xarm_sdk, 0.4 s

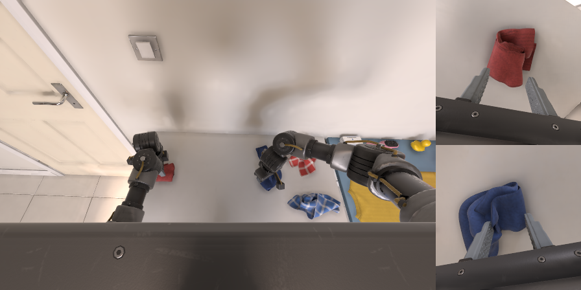R 426 -215 796, 5 -7 -100, -54 84 -8, 52. L 452 243 847, 0 0 -100, 98 17 0, 60. Base. Head 0 60. Camera 117 -1 1618, 50 0 -87, 0 -100 0
right.set_servo_cartesian([426.0, -214.8, 795.8, -175.2, 0.3, -147.0])
right.set_gripper_position(404)
left.set_servo_cartesian([452.4, 242.9, 846.6, 179.8, 0.1, 100.0])
left.set_gripper_position(465)
base.move(0.0, 0.0, 0.0)
head.move(0.0, 59.9)

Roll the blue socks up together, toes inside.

right.set_servo_cartesian([418.9, -209.7, 814.9, -170.7, 0.1, -147.0])
right.set_gripper_position(296)
left.set_servo_cartesian([452.3, 243.1, 846.6, 179.8, 0.1, 100.0])
base.move(0.0, 0.1, 0.0)
